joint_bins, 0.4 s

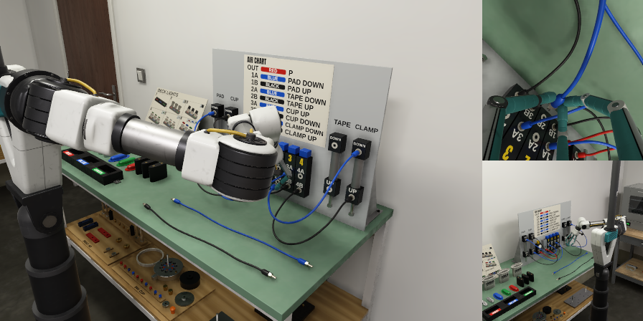R joints 69 69 -81 118 67 -58 -64, 604 -285 141, 41 23 -88, -46 89 2, 8, tips 0 -17 199, 4 5 198, -6 3 198. Torso joints 495. Base. Camera -223 -933 668, 67 63 -38, 69 -72 1

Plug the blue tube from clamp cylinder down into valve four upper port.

128 105 129 112 97 105 192 9 128 128 128 128 128 128 128 128 128 128 128 128 128
